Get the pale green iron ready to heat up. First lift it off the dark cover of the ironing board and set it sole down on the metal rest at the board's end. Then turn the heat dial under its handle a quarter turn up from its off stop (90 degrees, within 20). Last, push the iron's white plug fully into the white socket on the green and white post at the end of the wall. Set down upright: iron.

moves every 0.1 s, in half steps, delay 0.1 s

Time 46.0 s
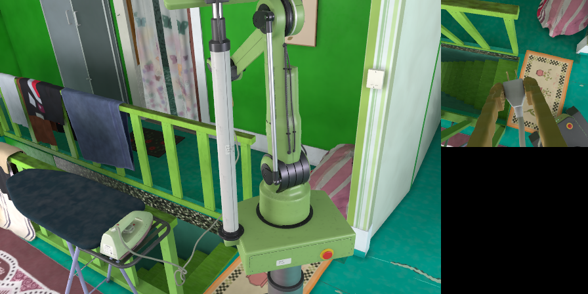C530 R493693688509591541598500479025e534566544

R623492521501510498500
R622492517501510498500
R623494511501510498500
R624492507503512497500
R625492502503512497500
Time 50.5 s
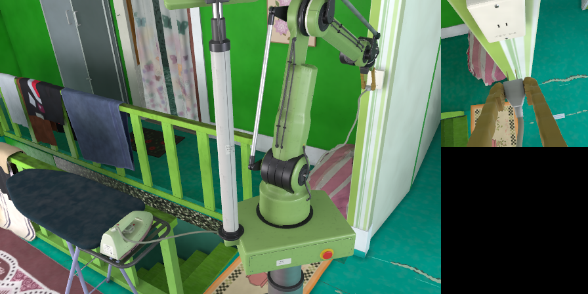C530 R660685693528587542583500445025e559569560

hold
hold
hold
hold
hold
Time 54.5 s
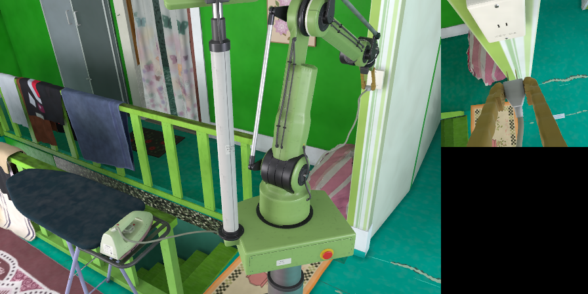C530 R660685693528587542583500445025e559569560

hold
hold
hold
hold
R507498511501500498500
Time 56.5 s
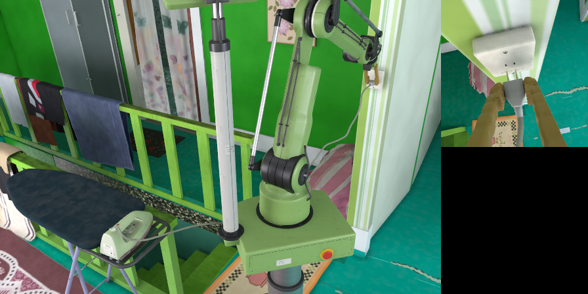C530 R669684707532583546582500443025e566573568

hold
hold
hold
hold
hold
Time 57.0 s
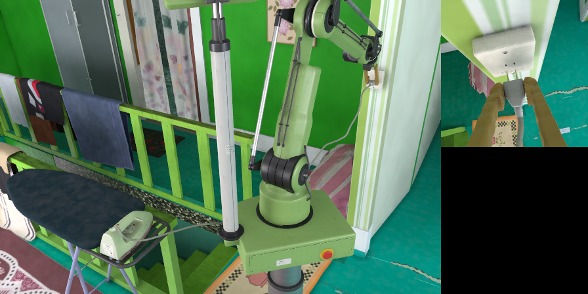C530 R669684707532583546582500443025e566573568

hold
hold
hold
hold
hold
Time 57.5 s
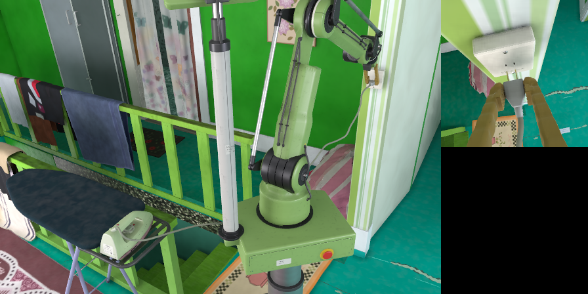C530 R669684707532583546582500443025e566573568

R502496501
R506494507
R506496507
hold
R500498500
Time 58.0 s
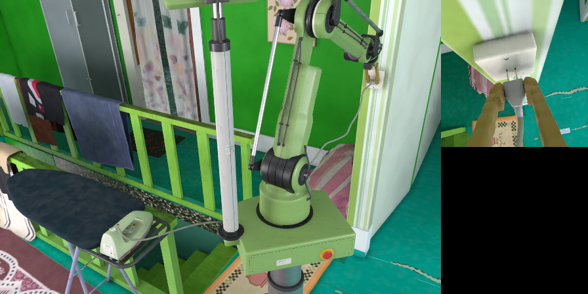C530 R670683708532583545582500443025e567574570

R500500500
R502500499
R501498498
hold
R499498498
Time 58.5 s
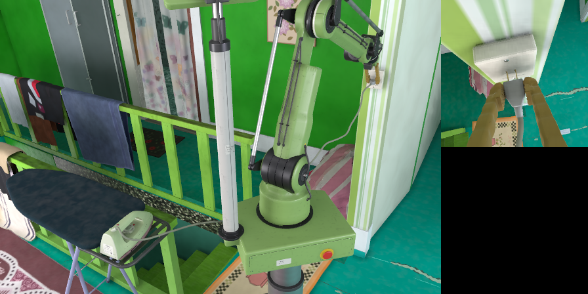C530 R670684709532583546582500443025e567574570

R498498499
hold
R499496498
hold
R502498499
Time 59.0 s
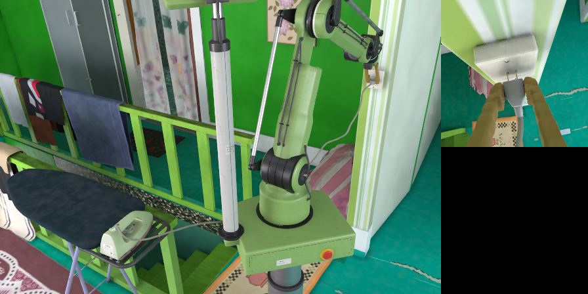C530 R670683709532583546582500443025e567574570

R502498501
hold
hold
hold
hold
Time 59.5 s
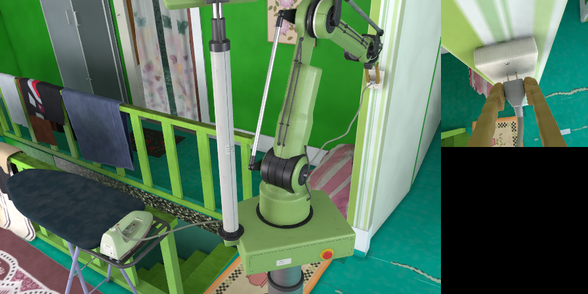C530 R670683709532583545582500443025e567574571

hold
R502498501
R505496505
R506496509
R509498510
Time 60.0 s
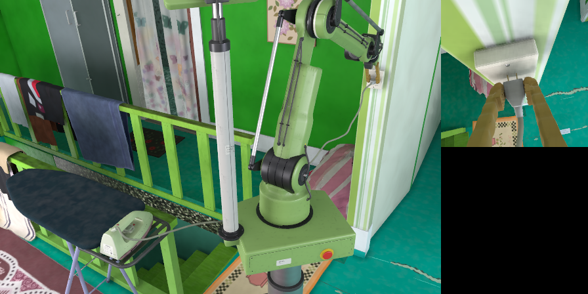C530 R671683710531584545582500443025e568574571

R509498512
R510498514
R513498517
R513498517
R512500513
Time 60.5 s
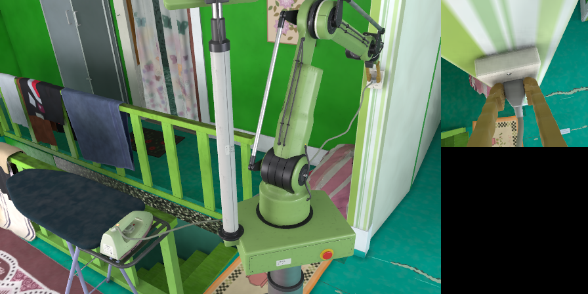C530 R672683712531584545582500443025e569575573

R509500512
R505500505
R499500496501500498519
hold
hold
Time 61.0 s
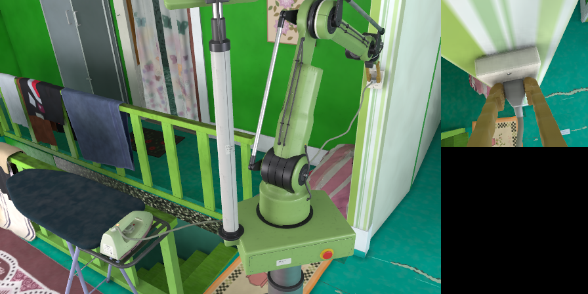C530 R672683712531584545582500443028e569575573

R497498497
hold
hold
hold
hold
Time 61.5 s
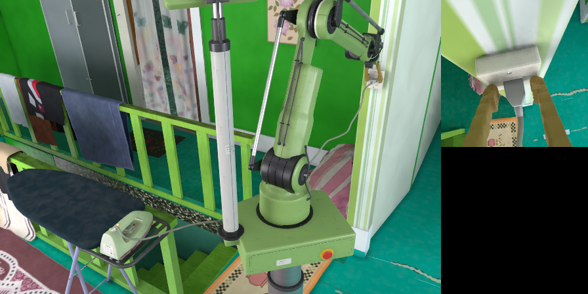C530 R672683712532583545582500443045e569575573

hold
hold
R492480484501500502525
R482462472499500502536
R473458460493500504500
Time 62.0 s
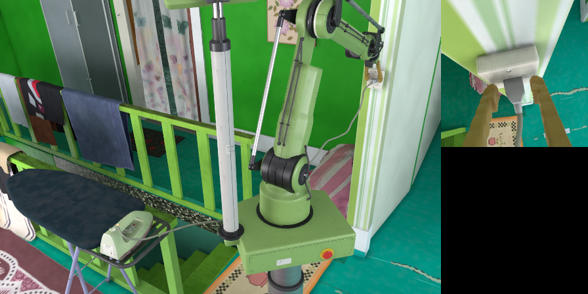C530 R671681710531584545582500443045e568574571

R467464455486500510500
R463468448481498513500
R462472442477498516500
R468478450479498514500
R476484463484498510500
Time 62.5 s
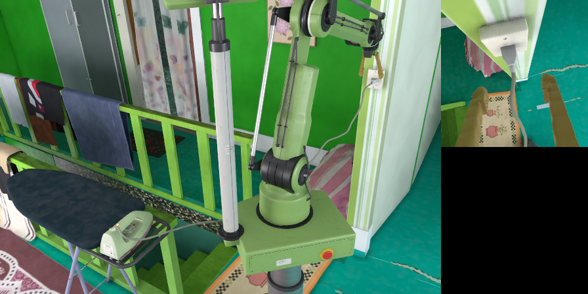C530 R662672697521593531583500444079e562571563

R486490479491500506500
R496496491
hold
hold
hold
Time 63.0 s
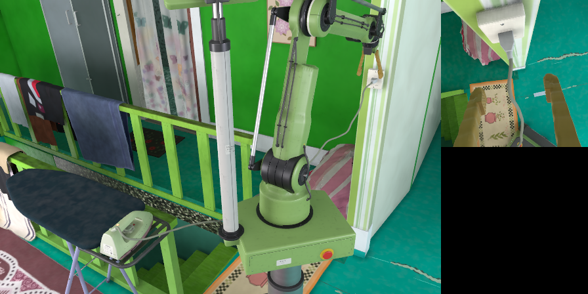C530 R660670693518595526583500444081e561570562

hold
hold
hold
hold
hold
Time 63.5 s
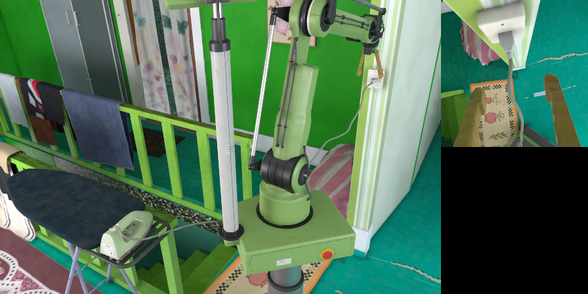C530 R660670693518595526583500444081e561570562

hold
hold
hold
hold
hold
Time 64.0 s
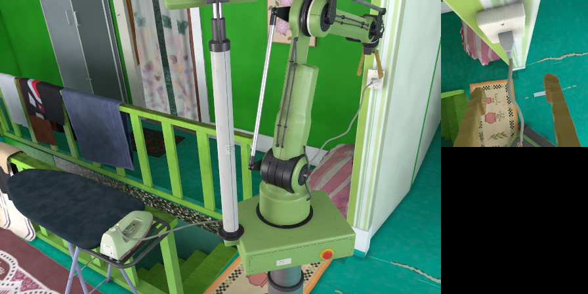C530 R660670693518595526583500444081e561570562

hold
hold
hold
hold
hold
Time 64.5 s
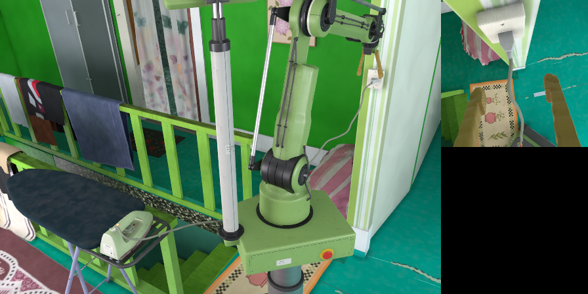C530 R660670693518595526583500444081e561570562

done
